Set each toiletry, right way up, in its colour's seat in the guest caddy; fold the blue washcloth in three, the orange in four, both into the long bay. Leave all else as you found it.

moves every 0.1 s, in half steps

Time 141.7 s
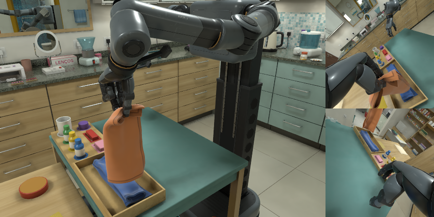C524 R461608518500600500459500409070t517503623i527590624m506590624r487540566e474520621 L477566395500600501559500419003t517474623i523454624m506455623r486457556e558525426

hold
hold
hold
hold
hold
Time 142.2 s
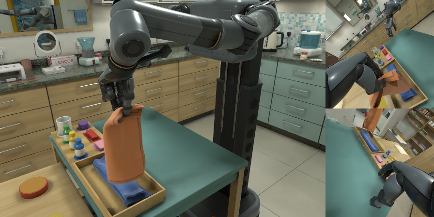C524 R461608518500600500459500409070t517503623i527590624m506590624r487540566e474520621 L477566395500600500559500420003t517474623i523454624m506455623r486457556e558525426

hold
hold
hold
hold
L500514502
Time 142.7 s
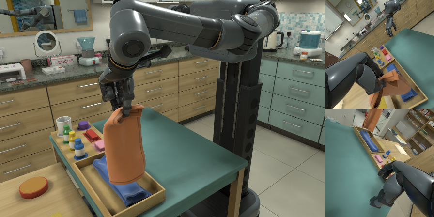C524 R461608518500600500459500409070t517503623i527590624m506590624r487540566e474520621 L477566395500600500559500420003t517474623i523454624m506455623r486457556e558525426

L497530504
L492544513
L484550526498500500500
L473544540
L465534551
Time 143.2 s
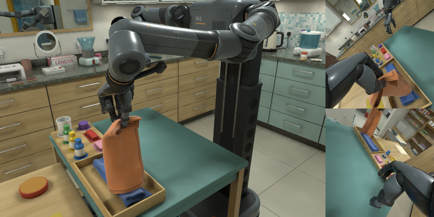C524 R461608518500600500459500409070t517503623i527590624m506590624r487540566e474520621 L474577400500600500559499419003t517474623i523454624m506455623r486457556e558531427

L460532556
L460534556500500502500e488516512
L465540551
L470548544497500504500
L476558537497500506500
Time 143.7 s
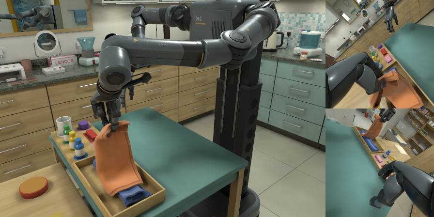C524 R461608518500600500459500409070t517503623i527590624m506590624r487540566e474520621 L464588414499600499559499419003t517474623i523454624m506455623r486457556e555537431

L481560531497500508500
L481560529495502507500
L483560528495500505500
L486550524497500506500
L489538518
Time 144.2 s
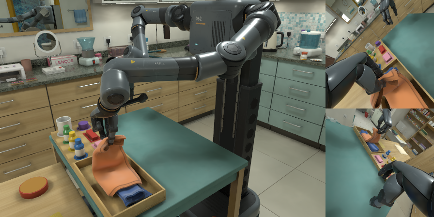C524 R461608518500600500459500409070t517503623i527590624m506590624r487540566e474520621 L458604421494600495559500419003t517474623i523454624m506455623r486457556e554545435

L492518509
L498506502
hold
hold
hold
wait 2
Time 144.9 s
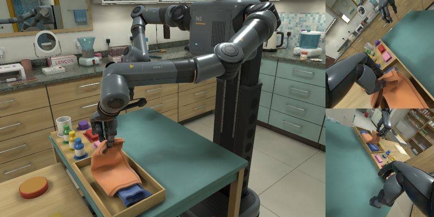C524 R461608518500600500459500409070t517503623i527590624m506590624r487540566e474520621 L457606422493600495559500419003t517474623i523454624m506455623r486457556e553546436

L508506491497500504500
L517514481495500505500
L527522470495500507500
L531526462494500509500
L531530460495500507500
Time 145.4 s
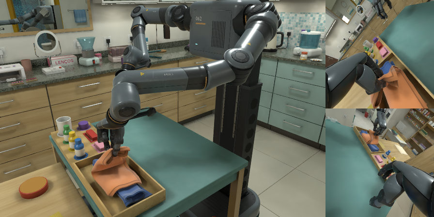C524 R461608518500600500459500409070t517503623i527590624m506590624r487540566e474520621 L463612415487599490559500419003t517474623i523454624m506455623r486457556e560550433

L529530462495500507500e529510486
L526532466497500506500e524508490
L521532471497500506500e515510494
L519532473e510508502
L518530477497500504500e506508503
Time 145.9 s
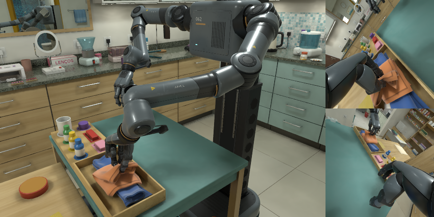C524 R461608518500600500459500409070t517503623i527590624m506590624r487540566e474520621 L469620406483598488559500419003t517474623i523454624m506455623r486457556e565552431

L513526482497500504500
L510520486
L507510493
L502502498
hold
L500500500
hold
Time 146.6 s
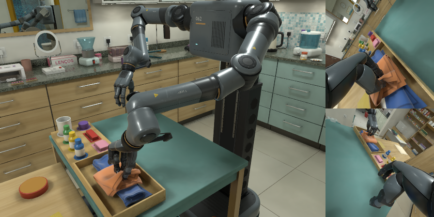C524 R461608518500600500459500409070t517503623i527590624m506590624r487540566e474520621 L471624404482597487559500419003t517474623i523454624m506455623r486457556e565553432

hold
Lt504468489i499513494m500510493r500500501
Lt501488498i501491502m500489501r500501504
Lt500514501i503466503m500467503r500502508
Lt500524501i504460501m500458501r500501507
Lt500530500i503466498m500463499r500500506
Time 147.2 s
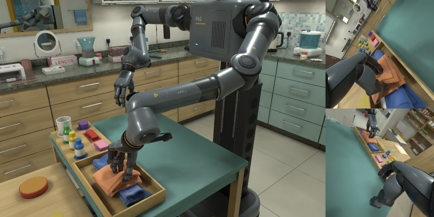C524 R461608518500600500459500409070t517503623i527590624m506590624r487540566e474520621 L471624404482597487559500419050t517487624i526422627m506420626r487459564e565553432

Lt500516500i502481497m500481498r500501504
Lt500505499i501493498m500495499
Lt500499500i500498500r500501501
hold
L500498500
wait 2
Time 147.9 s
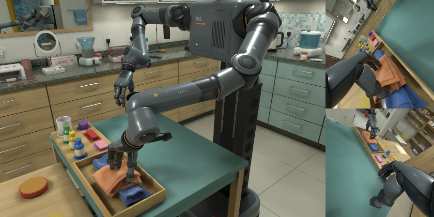C524 R461608518500600500459500409070t517503623i527590624m506590624r487540566e474520621 L471623404482597487559500419071t517497624i528410625m506410624r487460567e565553432

L505500495
L510500486
L519500473
L526498464
L526484468
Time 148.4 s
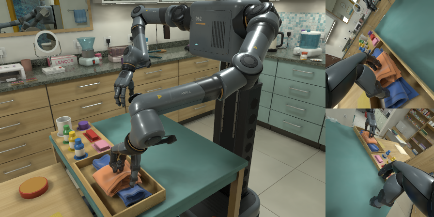C524 R461608518500600500459500409070t517503623i527590624m506590624r487540566e474520621 L475623399482597487559500419071t517497624i528410625m506410624r487460567e566553431

L517460483
L517434495
L531418507
L550418514502494498500e595484463
L570430520505484497500
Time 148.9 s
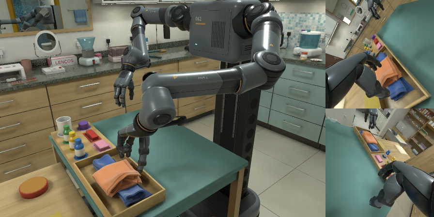C524 R461608518500600500459500409070t517503623i527590624m506590624r487540566e474520621 L483606398482597486561500420071t517497624i528410625m506410624r487460567e581550423

L581452525509476495500
L585474528511468494500
L583488528511466494500
L579492527511466494500
L579492527511466492500
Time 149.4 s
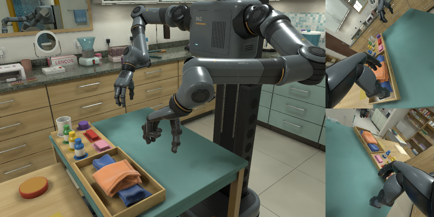C524 R461608518500600500459500409070t517503623i527590624m506590624r487540566e474520621 L505598405490599489580502441071t517497624i528410625m506410624r487460567e611546421

L581492527511464492500e592454509
L581492525511464494500
L583492526511466494500
L573494524511470494500
L558496520509476493500
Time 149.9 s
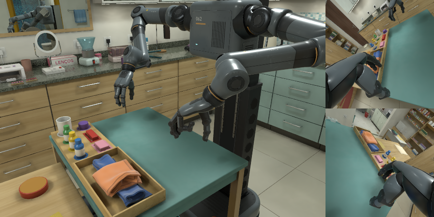C524 R462608518500600500459500409070t517503623i527590624m506590624r487540566e474520621 L526596413498600497595501469071t517497624i528410625m506410624r487460567e634530425

L537498512507484495500
hold
L502500500
L500500498500500500500
hold
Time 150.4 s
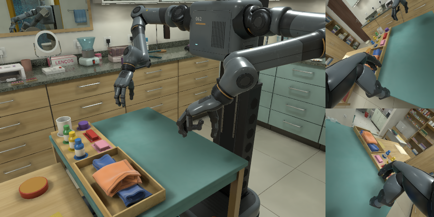C524 R461608518500600500459500409070t517503623i527590624m506590624r487540566e474520621 L531596414500600500597500476071t517497624i528410625m506410624r487460567e638525427

hold
hold
hold
hold
hold
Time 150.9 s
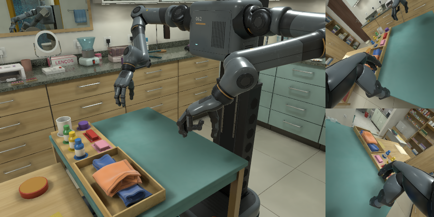C524 R461608518500600500459500409070t517503623i527590624m506590624r487540566e474520621 L531596414500600500597500476071t517497624i528410625m506410624r487460567e638525427

hold
hold
hold
hold
hold
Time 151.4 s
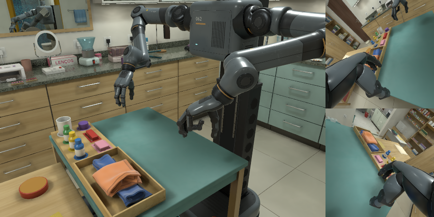C524 R461608518500600500459500409070t517503623i527590624m506590624r487540566e474520621 L531596414500600500597500476071t517497624i528410625m506410624r487460567e638525427

done
